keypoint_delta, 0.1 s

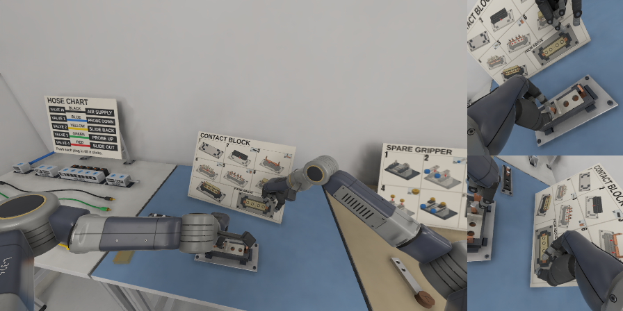R 134 474 439, 0 100 0, -73 0 69, 8, tips 15 30 125, 15 63 126, 7 44 74, -10 40 66, -21 39 59. L -36 514 334, 0 100 3, -19 3 -98, 2, tips 15 -32 124, 16 -54 126, 7 -45 63, -10 -43 56, -22 -42 51. Base. Camera 576, 0 52 86, 100 0 0

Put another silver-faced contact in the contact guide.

R500500500496500504503500497t500500500i500500500m500500500r500500499l500500500 L499499500501501505499501496t501489497i502512495m500500500r500500500l500500500 B500500500
